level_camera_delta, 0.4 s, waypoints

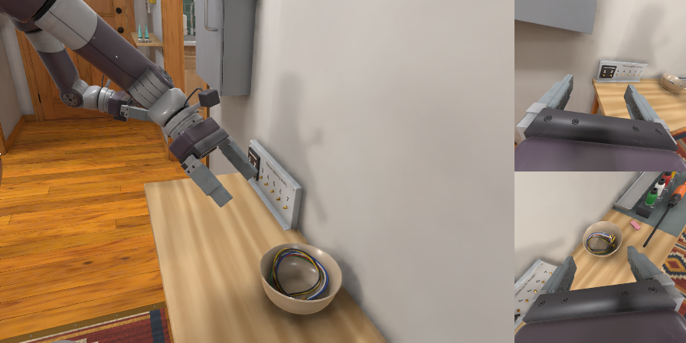R -16 295 531, 71 64 -29, -40 2 -92, 94. L -267 314 960, 98 18 5, 5 -4 -100, 94. Base. Camera 499, 3 45 89, 100 -7 0

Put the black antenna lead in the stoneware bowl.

R497498501500500500500 L500500500 B500500500
